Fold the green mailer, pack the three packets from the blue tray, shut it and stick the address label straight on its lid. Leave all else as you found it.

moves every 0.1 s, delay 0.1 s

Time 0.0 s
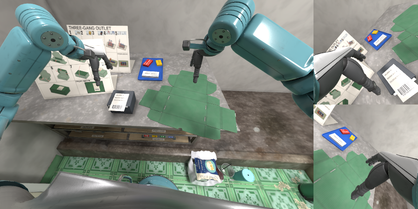C552 R542565351500600500514500599096t515488623i521606624m504606625e598541291 L444568350500600500486500401096t515512623i521394624m504394625e388557291 E508552

hold
B500496501
B499484504
B499469508
B498456511
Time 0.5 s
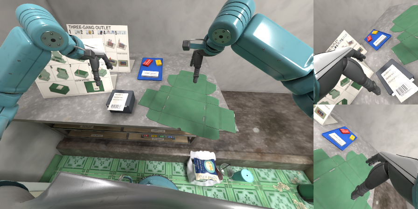C552 R542565351500600500514500599096t515488623i521606624m504606625e598541291 L444569350501600500486500401096t515512623i521394624m504394625e388557292 E508552

B498447513
B498443515
B498444515
B498449513
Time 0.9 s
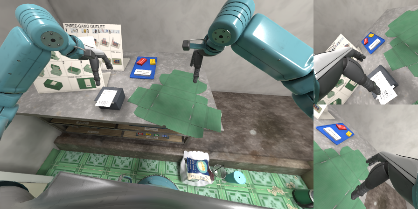C552 R542565351500600500514500599096t515488623i521606624m504606625e595541291 L444568350500600500486500401096t515512623i521394624m504394625e385557293 E508552

B498459510
B499473507
B500488504
hold
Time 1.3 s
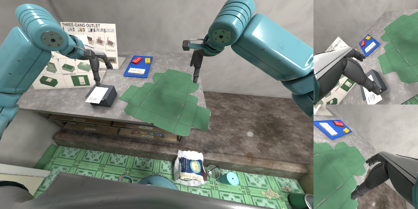C552 R542565351500600500514500599096t515488623i521606624m504606625e597541291 L444568350500600500486500401096t515512623i521394624m504394625e387557292 E508552

hold
hold
hold
hold
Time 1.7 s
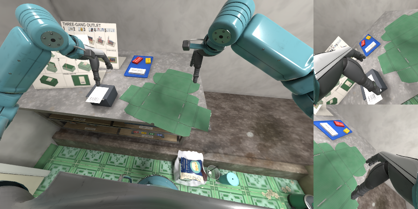C552 R542565351500600500514500599096t515488623i521606624m504606625e598541291 L444568350500600500486500401096t515512623i521394624m504394625e388557291 E508552

hold
hold
R500495499e496504500 L500495499e502498500
R500486499e491506499 L500486499e504493499
R499478499e487503498 L500479499e506487499
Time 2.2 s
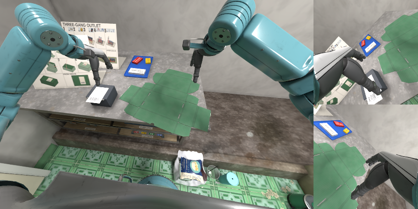C552 R542565351500600500514500599096t515488623i521606624m504606625e597543291 L444568350500600500486500401096t515512623i521394624m504394625e388558292 E508552

R500476499e485499498 L500476499e507484499
R500478500e485498497 L500477500e507484499
R500483501e485498496 L501482502e506485497
R500491502e486505497 L500491501e505493498
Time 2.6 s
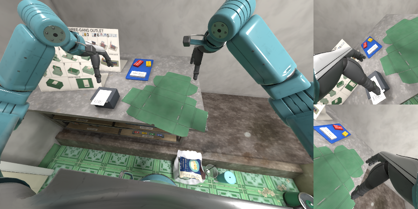C552 R542564355500600500514500599096t515488623i521606624m504606625e592552294 L445567353500600500486500401096t515512623i521394624m504394625e392561295 E508552

R500498501e490508499 L500498500
Re496507500
hold
hold
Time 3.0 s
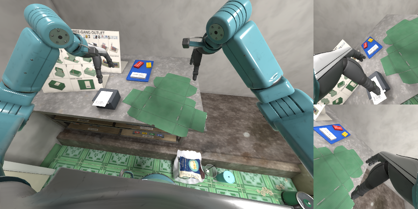C552 R542566356500600500514500599096t515488623i521606624m504606625e588557294 L445569354500600500486500401096t515512623i521394624m504394625e393562295 E508552

R502502497501499500500 L501502499501501500500
R514517486502492500500 L504516494502508499500
R528532474504485501500 L507530487504515498500
R536539466505482501500 L510536482505518497500
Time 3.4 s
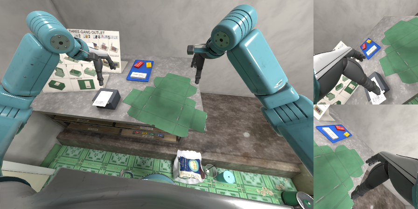C552 R546571352500600502506498600096t515488623i521606624m504606625e592560291 L446573353501600502479502402096t515512623i521394624m504394625e392563293 E508552

R537540464505481501500 L510537481505519497500
R536540465505481501500 L509538483504519497500
R535540465505481502500 L509538484505519498500
R536540465505481502500 L509537483505519498500
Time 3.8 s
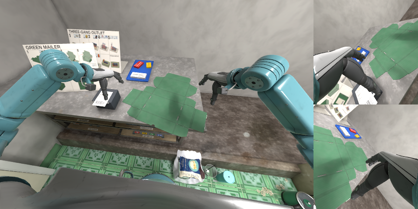C552 R561587338497599510479490597096t515488623i521606624m504606625e614572267 L450589346506599508453510412096t515512623i521394624m504394625e384569279 E508552

R536541465505481501500 L509537483505519497500
R535541466505481501500 L509538483505519497500
R533538469504482501500 L508536485504518497500
R522523481503489501500 L505522491502511498500
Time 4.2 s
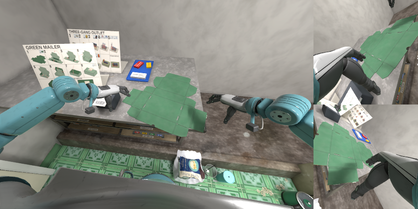C552 R576605323491598515453482586096t515488623i521606624m504606625e629567237 L454605339513598513431518429096t515512623i521394624m504394625e379571268 E508552

R509508494 L502508497
R501501500
hold
E498500
E487498
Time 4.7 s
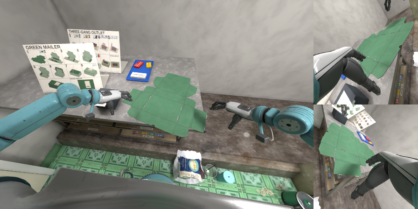C552 R580608320490598517448480583096t515488623i521606624m504606625e633560230 L455609337515598513427520434096t515512623i521394624m504394625e378571266 E508552

E473495
E466494
E474495
hold
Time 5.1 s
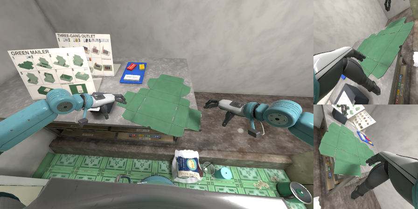C551 R574609325489598516442480579096t515488623i521606624m504606625e633560238 L448609334514598514432520429096t515512623i521394624m504394625e377571257 E504551

hold
hold
hold
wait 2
R493507508497508497500 L498507524498500504500
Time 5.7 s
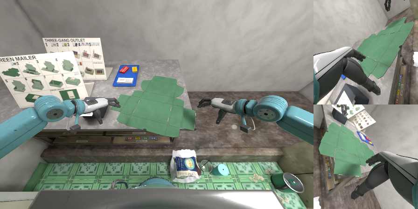C550 R567609329488598515437480575096t515488623i521606624m504606625e632561247 L442609330513598515437520425096t515512623i521394624m504394625e375572248 E500550

R486514516493516494500 L497513547496500507500
R483517522492520493500 L498515559495501508500
R483517522493520492500 L497515558495501509500
R483516520493520492500 L497514556496500509500
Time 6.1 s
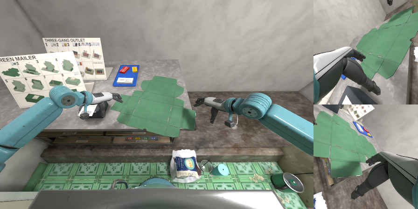C551 R563614334496600508451491587096t515488623i521606624m504606625e625573255 L440613345506599510436511424096t515512623i521394624m504394625e384578262 E500550

R484516520493520492500 L497515556496500509500
R485519519493518493500 L497516557496500509500
R487521516494515494500 L498517554496500509500
R492522510496510496500 L499522538498500507500
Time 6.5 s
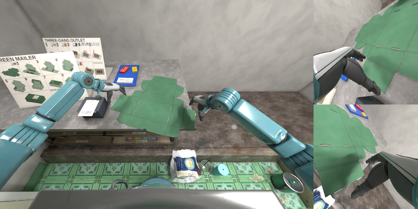C551 R557621343508600497477505597096t515488623i521606624m504606625e609584269 L439620368493600503434497425096t515512623i521394624m504394625e401577284 E500550

R497520505 L499526521499500504500
R499513501 L498520508
hold
hold
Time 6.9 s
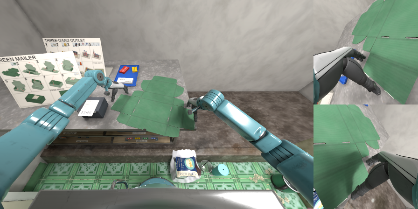C551 R555628345511599492486509599096t515488623i521606624m504606625e602588272 L438628379487599499434491425096t515512623i521394624m504394625e413574294 E500550

hold
hold
hold
R500501500 L500501500
R500503500 L500503500
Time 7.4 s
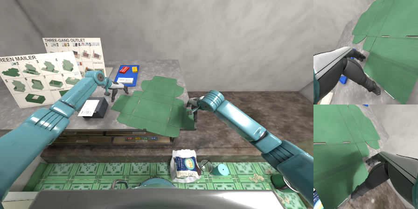C550 R555629345511599493486509599096t515488623i521606624m504606625e603588272 L438629379487599500435491425096t515512623i521394624m504394625e413574294 E500550

R500505500e501499501 L500505500
R500505500 L500505500
R500500500 L500500500
hold
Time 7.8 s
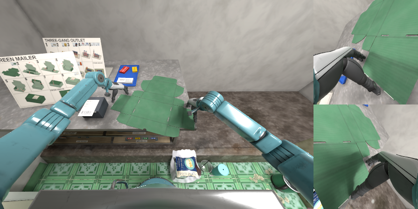C550 R555630346511599494486508599096t515488623i521606624m504606625e603588272 L438630380487599500435492425096t515512623i521394624m504394625e413575294 E500550

hold
hold
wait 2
L499500499
R499501498 L498501491500499500500
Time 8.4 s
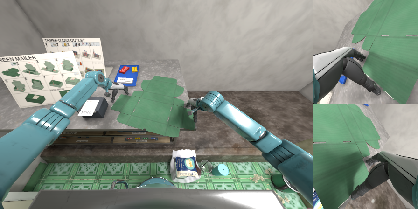C550 R555630346511599493486509599096t515488623i521606624m504606625e603588272 L438630379487599500435491425096t515512623i521394624m504394625e413575293 E500550

R499501496 L497502481500497500500
R498501494 L497502471500495500500
R499502493 L498502466500494500500
R502502493499497499500 L499502464499493500500
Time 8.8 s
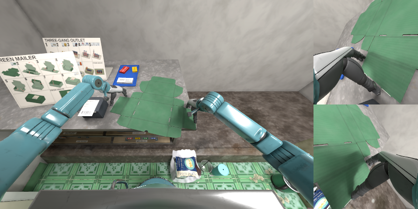C550 R554630344511599493486508599096t515488623i521606624m504607625e603588271 L437630371487599500439492422096t515512623i521394624m504393625e406579287 E500550

R505501492499494499500 L500501463499493500500
R506501491499493500500m501497501 L501501463499493500500
R507501491499492500500 L501501464499493500500m500501500
R507501491499491500500 L501501465499493500500
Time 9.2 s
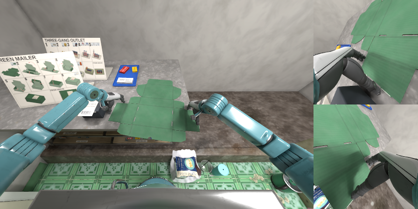C550 R556630341512599494478508597096t515488623i521606624m504608625e606587269 L437630356487599499447492416096t515512623i521394624m504393625e397583275 E500550

R506501491499491500500m500496501 L501502465499494500500m500502500
R506502491499491500500 L502501469499494500500
R506502491499492500500 L501501474499495500500i501501501
R505502492499493500500 L501501479499496500500m501501501
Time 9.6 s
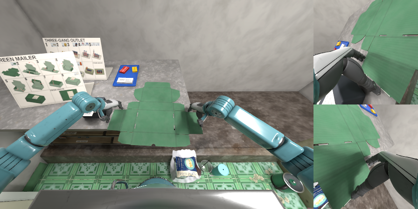C550 R558630337513599496466508594096t515488623i521606624m504607625e612584266 L438630342487599498455492411096t515512623i521394624m504394625e390584265 E500550

R504502494499494500500m500496501 L501501483499497500500
L501501490i500501500m501500501
hold
Ri500499500 Li500499500m500501500
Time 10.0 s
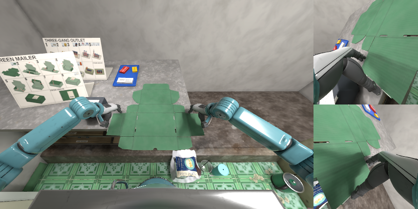C550 R560630336513599497459508591096t515488623i521606624m504607625e614583263 L438630336488599497458492409096t515512623i522396625m504393626e388584260 E500550

Li500497499
R501499499t500502501i500497501m501495500 L501499501t500498501i500498500m500504500
R501483501t500508501i500493501m500491500 L504486501t500492501m500509500
R500466504499501501500t500512501i500491501m500488500 L512472502t500488501m500512500
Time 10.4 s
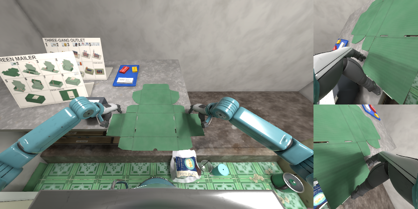C550 R560629335513599496459509591096t515489623i521605624m504603626e615582263 L439629336488599496458491410096t515511623i521396625m504395625e388584260 E500550

R499461511496507507500t500511501m500495500 L526476497500500498500t500487501m500512500
R499468517492514514500t500503501i500495500m500495500 L541489491501501497500t500490501m500511500
R500481521489520518500i500496500 L549497488501501497500m500505500
R500491522488522520500t500497498m500497500 L550498487501501497500t500498499m500504500
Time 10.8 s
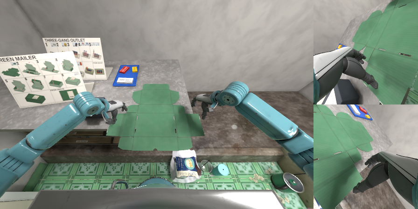C550 R559615340498599488471511595081t515499626i521595625m504595625e614579268 L451621334490599497457493410079t515497627i521396625m504409625e392586265 E500550

R499498522487523522500t500501499 L549499487501501497500t500499498
R499501521488523522500 L549499486501501497500t500504500i500507502m500503500
R499503521488523521500t500501500i500499500m500499500 L550499486500501496500t500491501i499516502m500506500
R500504520488523521500t500506501i500495501m500497500 L550499487500501496500t500499499i500506500m499500500
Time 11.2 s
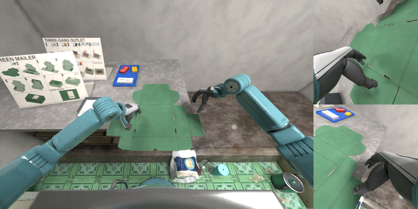C551 R557613348467591477495523597079t515499624i521593625m504593625e609581273 L470621329494600499456496410076t515496625i521397625m504412625e404593269 E500550

R499504520488523522500t500502500i501500500m500500499 L549499487501501497500t500501499i500507499m500498500e534511509
R499505519488523522500i500501500m500501500 L546502487501501497500t500503499i500499499e532509507
R498505519488523521500 L535514490i500503500
R498505518488523521500 L522526494500500498500t500496500m500501500
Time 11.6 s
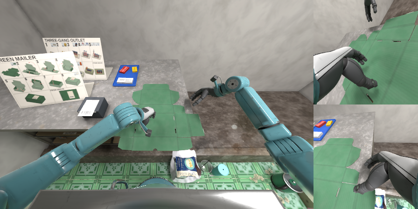C550 R555614357429568480518545588076t515501625i521592625m504592625e604585275 L492621323499600500455499411071t515496625i521408626m504412625e418598272 E500550

R497505518488524521500 L510526498t500486500i500509501m500505500
R497505518488524521500 L503518499t499500500i500503500m499500500
R497505518488523521500 L500509500t500503500m500499500
R497505517488523521500 Lm500497500
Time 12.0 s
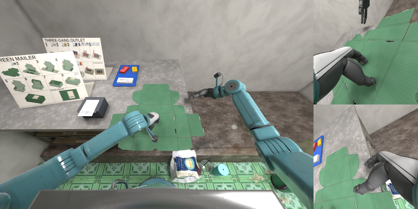C550 R554615365410543496527564572077t515501624i521592625m504593625e598588276 L497630322500600500455500411058t515488625i521414626m504415625e422601269 E500550

R496505517488523521500 Lt500507499i500498499m500497500
R495505517488523521500 L499504499t500506499i500498499m500497500
R495505517488523521500 Lt500506499
R495504516489522520500 Li500499500m500496501
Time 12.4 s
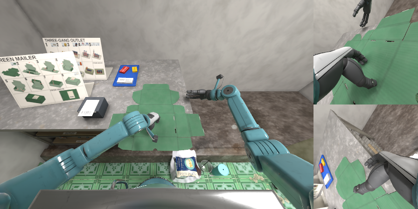C550 R552616374404512526523586546077t515501624i521592625m504593625e592592276 L497630322501600500455500411067t515494624i521411625m504413625e422601269 E500550

R497503510493514512500 Li500501500
R499501504497505504500
Lm500496501
R500500501500500500500 Lt500500501m500495501
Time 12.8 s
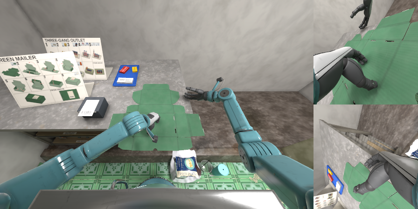C550 R551617378409501541517592535077t515501624i521592625m504593625e587595276 L497630322501600501455501411070t515497624i521412625m504413625e422601269 E500550

L499503500500500501500t500499501
L499503498504500501500
L499504497507500500500t500498500
L499504496509500500500t500499500m500498500
L499505496510500500500t500495500i500503500m500502500
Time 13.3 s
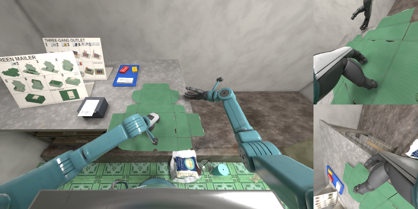C550 R551617378409501541517592535077t515501624i521592625m504593625e587595276 L497630322500600506455506411071t515497624i521412625m504410625e421602267 E500550

L500505496510500500500t500490501i500506501m500505500
L500505495510500500500i500506501
L500505496510500500500t501491500i500503500
L499505497509500500500t501495500i500501500
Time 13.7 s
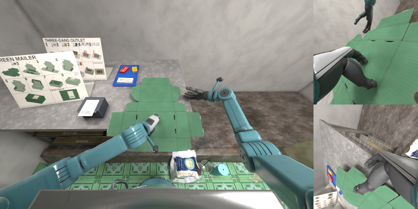C550 R551617378409501541517592535077t515501624i521592625m504593625e587595276 L497630321501598521455519413065t514494625i521416626m504412625e419604262 E500550

L499505498506500501500t501498500i500499500m500501500
Li500497500
Lt501500500i500497500m501500500
Lt501501500i500496500
